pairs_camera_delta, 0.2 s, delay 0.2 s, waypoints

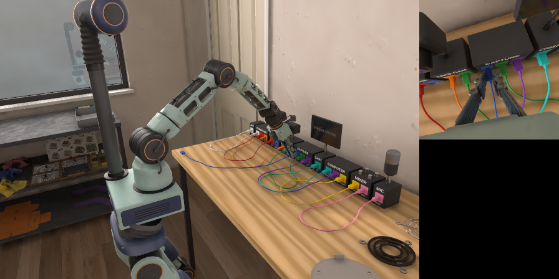R 401 63 1507, 51 71 49, 41 30 -86, 18. Base. Camera 685, -6 -93 -36

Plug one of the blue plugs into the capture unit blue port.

position x=+10 y=+0 z=+4 rotation rx=+0.3 ry=+0.0 rz=-0.3 grip=-18 | base forward=+0 left=+0 turn_left=+0.0
